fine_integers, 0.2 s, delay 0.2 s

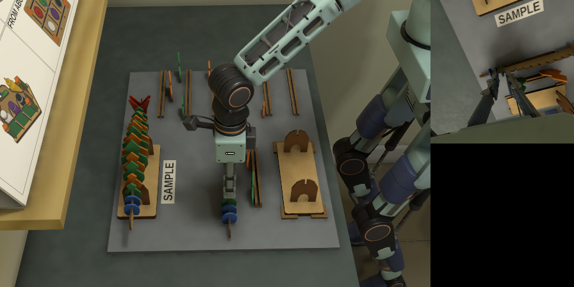R 565 322 104, 0 0 -100, -12 -99 0, 20. Base. Camera 672 1150 1097, -6 -69 -72, -99 10 -1
56547,32164,10375,31357,-1917,12,2000,0,0,0

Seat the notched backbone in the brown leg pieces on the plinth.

56377,29230,12434,30737,-6221,7,2000,1,-1,0
